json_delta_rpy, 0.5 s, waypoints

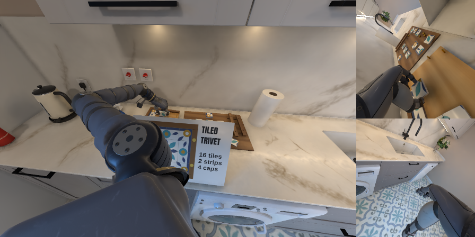R 425 -439 278, 0 0 -100, 100 0 0, 96, tips 15 -12 123, 21 106 124, 4 106 125, -13 107 122, -28 104 102. L 244 690 59, 12 16 -98, -81 58 -1, 27, tips 16 -17 124, 15 -75 126, 7 -44 64, -10 -41 57, -21 -40 52. Base. Head 66 43. Camera 84 76 600, 30 67 -68, 91 -41 0

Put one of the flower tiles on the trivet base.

{"right": {"position": {"x": 0.3, "y": -0.2, "z": -0.1}}, "left": {"position": {"x": -16.9, "y": 10.4, "z": -4.0}, "rotation": {"roll": 0.0, "pitch": 0.2, "yaw": -0.1}, "grip": 0.13, "thumb": {"thumb_x": 1.0, "thumb_y": -14.1, "thumb_z": -2.7}, "index": {"index_x": 1.6, "index_y": 14.6, "index_z": -2.4}, "middle": {"middle_x": 0.0, "middle_y": -0.8, "middle_z": -1.3}, "ring": {"ring_x": 0.2, "ring_y": -2.4, "ring_z": -1.4}, "little": {"little_x": 0.2, "little_y": -0.8, "little_z": -0.7}}}
